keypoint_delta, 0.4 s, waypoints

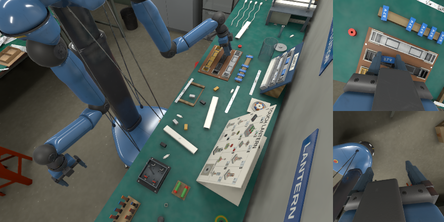R -524 840 240, -2 100 -5, -61 -5 -79, 94. L 291 847 973, 36 93 -13, -34 0 -94, 40. Base. Camera 908, -10 83 55, 99 12 0

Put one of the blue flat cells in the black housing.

R500500500 L491518512487500497496501475 B500500500
